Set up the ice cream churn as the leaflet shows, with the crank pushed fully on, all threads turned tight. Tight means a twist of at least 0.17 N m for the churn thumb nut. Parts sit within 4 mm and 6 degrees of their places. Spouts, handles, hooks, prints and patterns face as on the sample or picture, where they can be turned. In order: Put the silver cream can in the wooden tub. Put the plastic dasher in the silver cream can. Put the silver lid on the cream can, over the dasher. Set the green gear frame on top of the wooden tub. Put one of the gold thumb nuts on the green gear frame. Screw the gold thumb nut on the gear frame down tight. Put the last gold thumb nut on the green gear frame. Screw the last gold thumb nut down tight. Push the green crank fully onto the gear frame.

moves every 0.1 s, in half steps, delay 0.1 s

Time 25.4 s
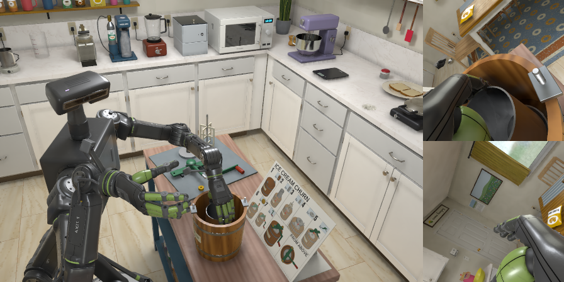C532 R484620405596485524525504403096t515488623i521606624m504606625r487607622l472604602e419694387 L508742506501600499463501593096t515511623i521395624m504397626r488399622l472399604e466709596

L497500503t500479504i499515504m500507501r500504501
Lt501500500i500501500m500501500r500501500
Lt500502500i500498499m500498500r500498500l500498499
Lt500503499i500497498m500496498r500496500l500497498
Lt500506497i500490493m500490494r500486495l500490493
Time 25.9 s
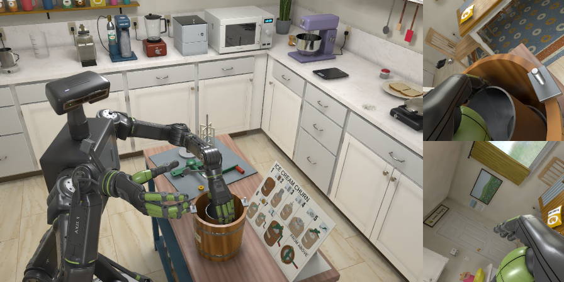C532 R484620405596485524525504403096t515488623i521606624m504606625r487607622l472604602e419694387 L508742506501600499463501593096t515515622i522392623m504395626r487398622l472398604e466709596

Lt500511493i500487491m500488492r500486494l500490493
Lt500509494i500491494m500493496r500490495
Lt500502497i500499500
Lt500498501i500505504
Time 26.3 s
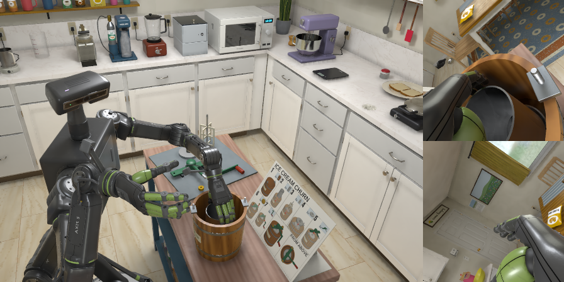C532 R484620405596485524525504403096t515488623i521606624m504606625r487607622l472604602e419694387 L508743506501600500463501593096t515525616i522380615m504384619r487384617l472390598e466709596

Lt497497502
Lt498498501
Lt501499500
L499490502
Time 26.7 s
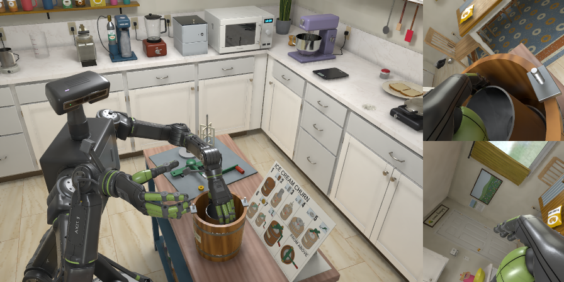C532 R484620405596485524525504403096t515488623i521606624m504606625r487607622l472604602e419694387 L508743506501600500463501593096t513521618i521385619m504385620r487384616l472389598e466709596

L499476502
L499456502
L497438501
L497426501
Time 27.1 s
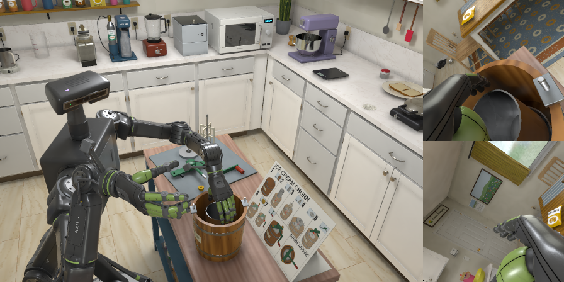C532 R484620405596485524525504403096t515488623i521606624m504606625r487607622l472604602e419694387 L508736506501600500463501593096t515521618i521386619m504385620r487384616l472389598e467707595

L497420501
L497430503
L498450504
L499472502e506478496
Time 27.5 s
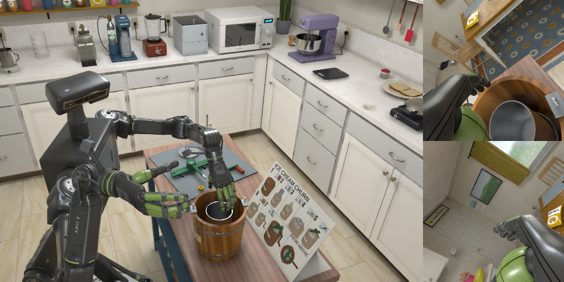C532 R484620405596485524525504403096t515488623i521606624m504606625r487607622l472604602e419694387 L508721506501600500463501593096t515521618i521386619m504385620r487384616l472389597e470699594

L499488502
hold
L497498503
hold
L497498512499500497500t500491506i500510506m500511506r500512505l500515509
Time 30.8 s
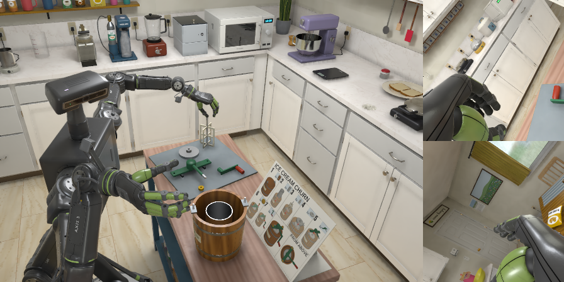C532 R484620405596485524525504403096t515488623i521606624m504606625r487607622l472604602e419695387 L501714655531595508406529519022t515472624i521435625m504434626r487434622l473431610e389672649

L484496608488480517500
L486510598488480517500
L490534578489484515500
L493544551493490510500
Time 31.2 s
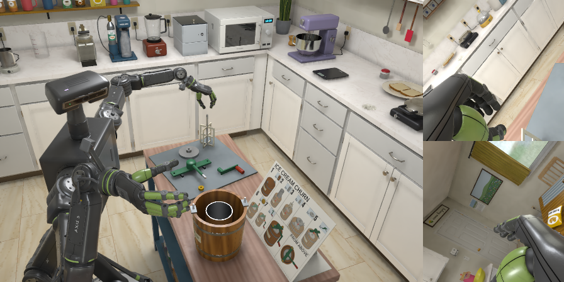C532 R484619405596485524525504403096t515488623i521606624m504606625r487607622l472604602e419695387 L497715678518598502402518503022t515472624i521435625m504434626r487434622l473431610e396676650

L496540524
L497526507502498501500
L498510499
hold
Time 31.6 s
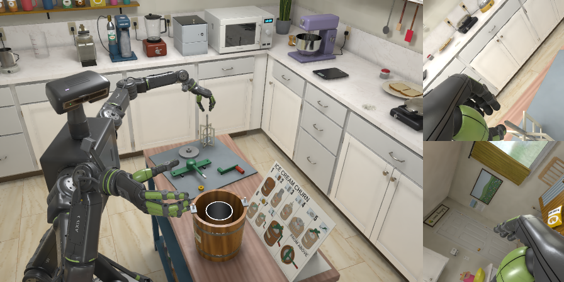C532 R484619405596485524525504403096t515488623i521606624m504606625r487607622l472604602e419695387 L496724685514599499401514498022t515472624i521435625m504434626r487434622l473431610e401680650

hold
hold
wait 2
L500498496
hold
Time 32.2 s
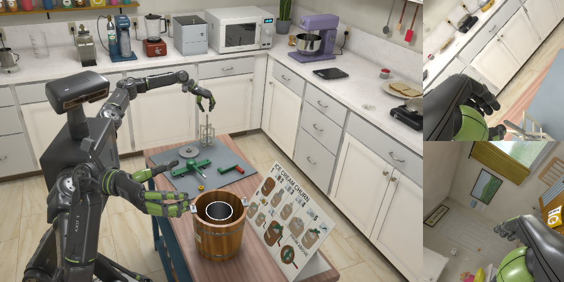C532 R484619405596485524525504403096t515488623i521606624m504606625r487607622l472604602e419695387 L496724685514599500401514498022t515472624i521435625m504434626r487434622l473431610e401680650

hold
L499496497
hold
L498498499t500498500m500501500r500502500l500502500
L498512499t500499500i500501500m500502500
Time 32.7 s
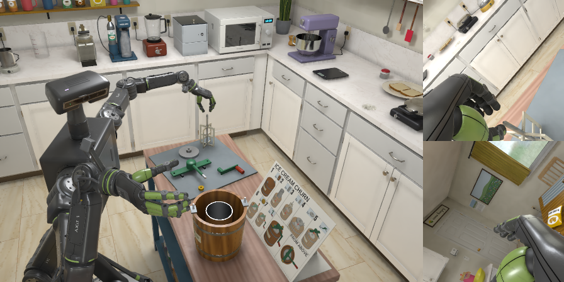C532 R484619405596485524525504403096t515488623i521606624m504606625r487607622l472604602e419695387 L496724685514599500401514498022t515472624i521435625m504434626r487434622l473431610e401680650

L498526499
L498536499
L500540500500498500500
L501538498
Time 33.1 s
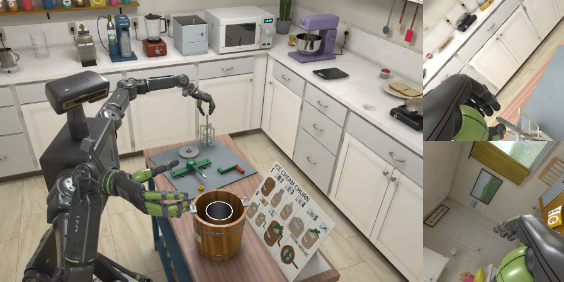C532 R484619405596485524525504403096t515488623i521606624m504606625r487607622l472604602e419695387 L496731685514599500401514498019t515471624i521436625m504436626r487435622l473433610e401680650

L499528497
L498514499
hold
hold
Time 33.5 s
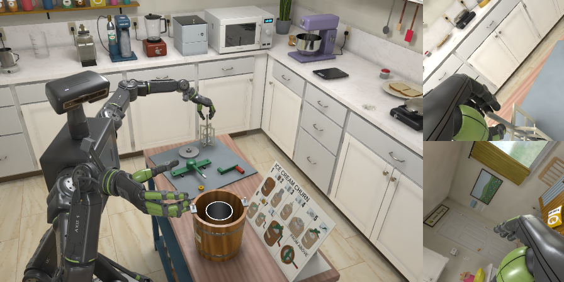C532 R484619405596485524525504403096t515488623i521606624m504606625r487607622l472604602e419695387 L497736685514599500401514497019t515471624i521436625m504436625r487435622l473433610e402681650

hold
Lt500495500i500504500m500505500r500505500l500506500
hold
Lt500495500i500505500m500506500r500505500l500506500
Lt500495500i500505500m500506500r500505500l500506499
Lt500496500i500505500m500506500r500505500l500506500
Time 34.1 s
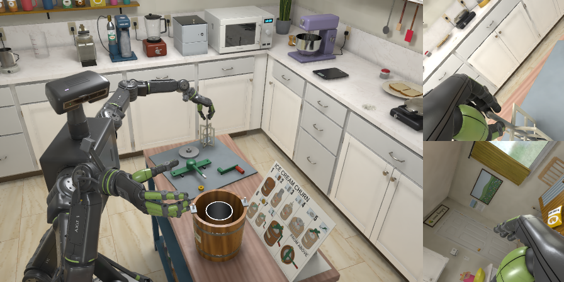C532 R484619405596485524525504403096t515488623i521606624m504606625r487607622l472604602e419695387 L497736685514599500401514497011t515466624i521440625m504441626r487440622l472439610e402681650

Lt500495500i500505500m500506500r500505500l500506500
Lt500495500i500505500m500505500r500505500l500504500
Lt500499500i500503500m500502499r500506500l500504500
Lt500495498i500502499r500505500l500503500
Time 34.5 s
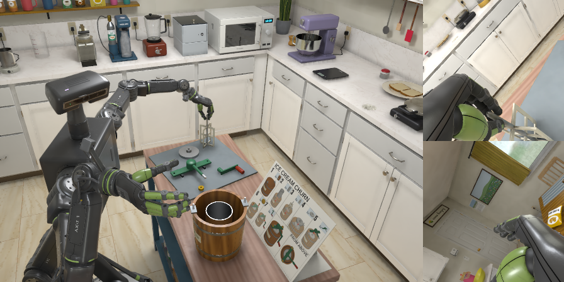C532 R484619405596485524525504403096t515488623i521606624m504606625r487607622l472604602e419695387 L497736685514599500401514497002t515463625i521444626m504447626r487446622l472446610e402681650

Lt501493497i500503498m500502498
Lt501491497i500504498m500504499r500503500l501502500
Lt500494498i500504499l500503500
Lt500495499
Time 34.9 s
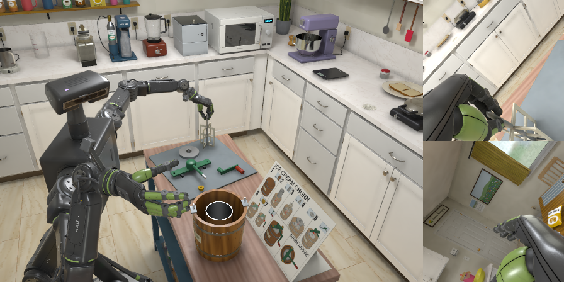C532 R484619405596485524525504403096t515488623i521606624m504606625r487607622l472604602e419695387 L497736685514599500401514497001t515462624i521445625m504447626r487451622l472449610e402681650

Lm501502499
Lt500494499
L499496497
L499492497
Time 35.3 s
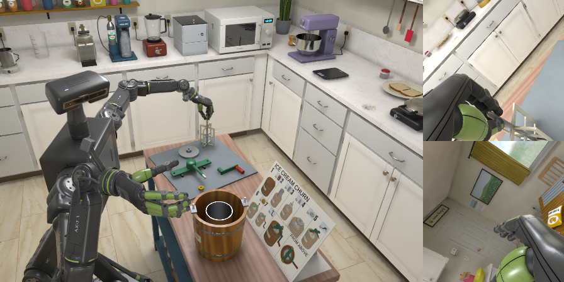C532 R484619405596485524525504403096t515488623i521606624m504606625r487607622l472604602e419695387 L497736685514599500401514497001t515462625i521445626m504448626r487452622l472451610e402681650

L499482497
L498472499
L498460495
L497448486
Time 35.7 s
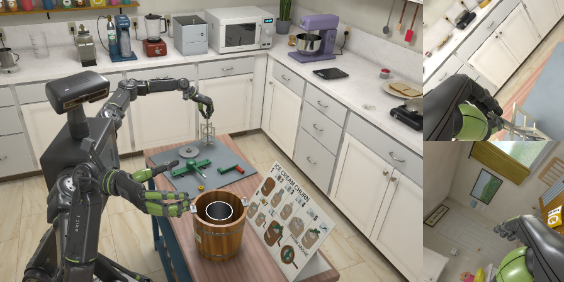C532 R484619405596485524525504403096t515488623i521606624m504606625r487607622l472604602e419695387 L497734685514599500401514497001t515462625i521445626m504447626r487453622l472451610e401681650

L500438476500502500500t501493498m500503499
L500434465500504500500t501492497i500505498m500503498
L501432452500506500500
L503434438500510500500
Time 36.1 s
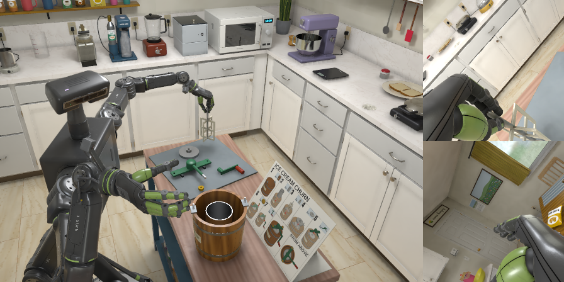C532 R484619405596485524525504403096t515488623i521606624m504606625r487607622l472604602e419695387 L497722681514599500401514498000t515462625i521445626m504447626r487453622l472451610e399678650

L505440424500512500500t500493498
L504448410500514500500
L506456400500516500500
L506464396500516500500
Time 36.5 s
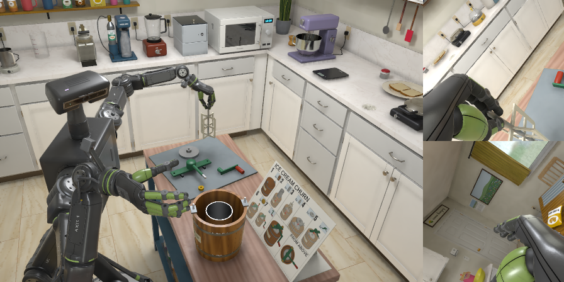C532 R484619405596485524525504403096t515488623i521606624m504606625r487607622l472604602e419695387 L498709665513599499401513507000t515462625i522445625m504448626r487453622l472451610e396676650

L507468394498516499500
L507468392498514499500
L505470393500514500500
L505470393500516500500
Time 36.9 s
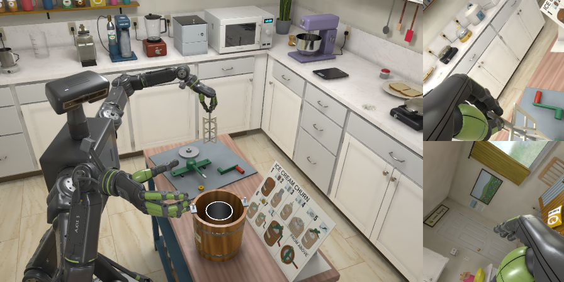C532 R484620405596485524525504403096t515488623i521606624m504606625r487607622l472604602e419695387 L500703642513599497403514518000t515462625i522445625m504448626r487453622l472451610e398676650

L507470394498516499500
L507470392498516499500
L505470391499516502500e564524493
L505470393500514500500
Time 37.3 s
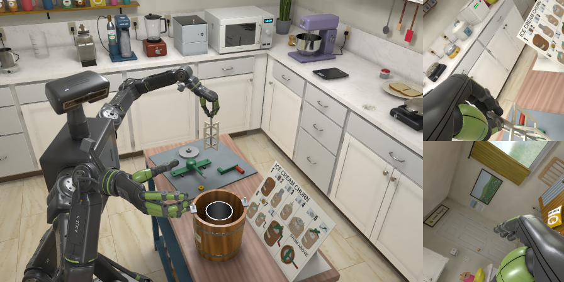C532 R484620405596485524525504403096t515488623i521606624m504606625r487607622l472604602e419695387 L502697618513599496405514530000t515462625i522445625m504448626r487453622l472451610e407682649

L507470394500514500500
L507472394497516501500
L505468393498516499500
L505470393500516500500e581498463
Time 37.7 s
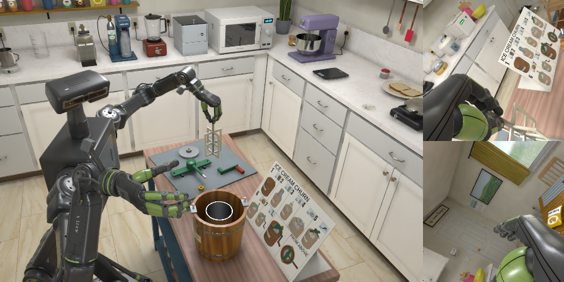C532 R484620405596485524525504403096t515488623i521606624m504606625r487607622l472604602e419695387 L504691595512599494409513540000t515462625i522445625m504448626r487453622l472451610e424686645

L505470393500516500500e582496457
L505468393498516499500e584494447
L505470393498514499500e579488443
L506470396500514500500
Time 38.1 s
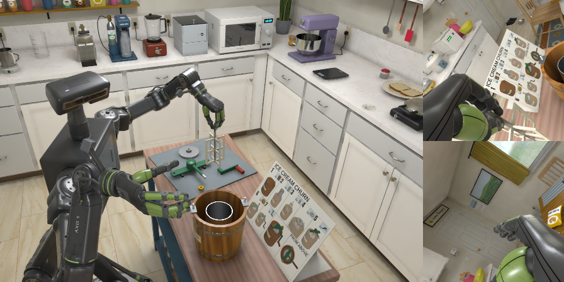C532 R484620405596485524525504403096t515488623i521606624m504606625r487607622l472604602e419694387 L505685571511599493415513551000t515462625i522445625m504448626r487453622l472451610e442686635

L506470396500516500500
L506470396498516499500
L503472397498514499500
L503470397499514497500
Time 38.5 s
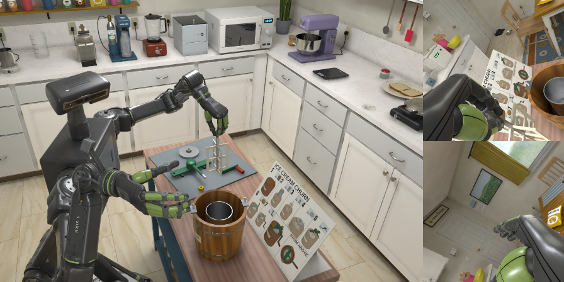C532 R484620405596485524525504403096t515488623i521606624m504606625r487607622l472604602e419694387 L507679548510599492421513560000t515462625i522445625m504448626r487453622l472451610e458681620

L505472398499516497500
L505480402500516500500
L503494412500514500500
L503508423498512499500
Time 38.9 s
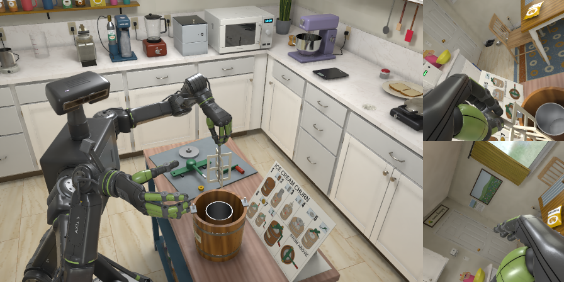C532 R484620404596485524525504403096t515488623i521606624m504606625r487607622l472604602e419694387 L509674525509599491429513569000t515462625i522445625m504448626r487453622l472451610e468676603

L503522438498510499500
L503530453498508499500
L500538465
L499540478
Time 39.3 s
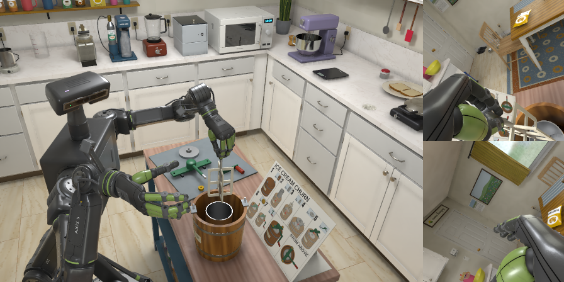C532 R484620404596485524525504403096t515488623i521606624m504606625r487607622l472604602e419694387 L510678510508599490434513574000t515462625i522445625m504448626r487453622l472451610e472677593

L497538488e502520501
L497532497e498516504
L497524503e499514508
L498514504
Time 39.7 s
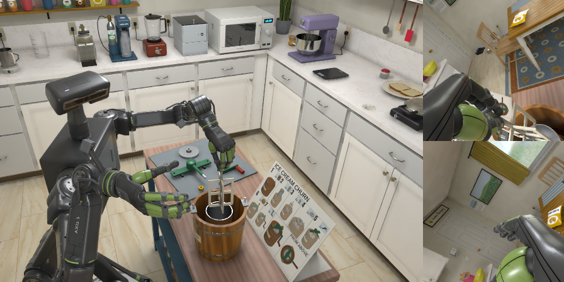C532 R484620405596485524525504403096t515488623i521606624m504606625r487607622l472604602e419694387 L510687506508599490434513574000t515462625i522445625m504448626r487453622l472451610e472682592

L498504504
hold
hold
hold
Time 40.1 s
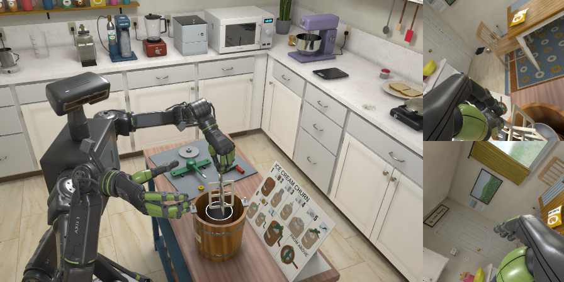C532 R484620405596485524525504403096t515488623i521606624m504606625r487607622l472604602e419694387 L510689506508599489435514574000t515462625i522445625m504448626r487453622l472451610e472683593

hold
hold
L498498506
L497498507
